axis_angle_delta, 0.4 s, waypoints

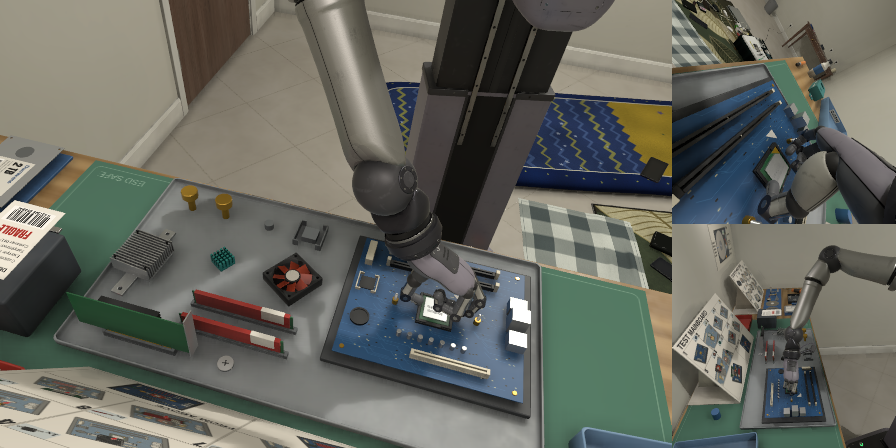R 474 -188 828, 16 -5 -99, 28 96 -1, 24, tips 14 14 91, 13 66 92, 5 36 62, -8 34 55. Base. Camera 832 -347 1361, -69 4 -73, 0 100 6

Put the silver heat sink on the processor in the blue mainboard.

position: -0.1 0.0 0.0; rotation: 0.65 0.75 -0.10 0.4; gripper: 2.4; thumb: 0.0 0.0 0.0; index: 0.0 -0.1 0.0; middle: 0.0 0.0 -0.1; ring: 0.0 0.0 -0.1
base: 0.0 0.1 0.0
